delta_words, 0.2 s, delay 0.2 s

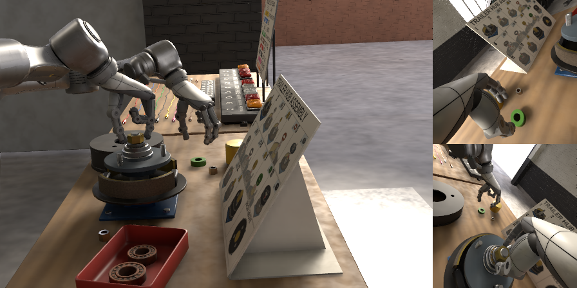R -189 321 1110, -1 100 -2, 85 1 52, 24, tips 14 22 134, 16 79 136, 7 47 77, -11 43 69. L -69 408 1360, 0 100 0, -87 0 49, 54, tips 13 -16 134, 25 -86 136, 6 -86 136, -11 -43 72. Base. Camera 487, -1 30 95, 100 4 0

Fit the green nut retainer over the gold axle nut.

R right 2 up 1 tipaway 1 ccw 50 close 9t501507500i500495500m499500503r500501502 L right 0t500500500i500500500m500501500r501500500 B500500500
